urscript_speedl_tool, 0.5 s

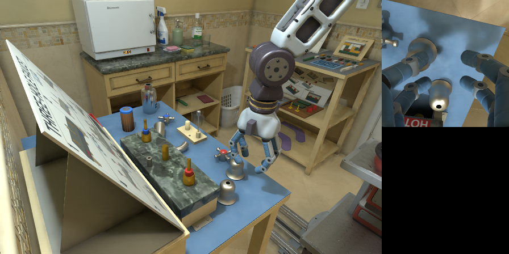R 167 392 483, 1 100 0, 76 -1 -64, 38, tips 18 -27 146, 18 27 147, -18 27 146, -18 -27 146. Base. Camera 467, 1 52 85, 100 -3 0

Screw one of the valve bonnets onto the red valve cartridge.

speedl(in_tool([0.002, -0.071, 0.000, 0.00, 0.01, 0.69]), a=5)
rq_move(178)
set_thumb([0.000, 0.000, 0.000])
set_index([0.000, 0.000, 0.000])
set_middle([0.000, 0.000, 0.000])
set_ring([0.000, 0.000, 0.000])
set_base([0.000, 0.000, 0.000])
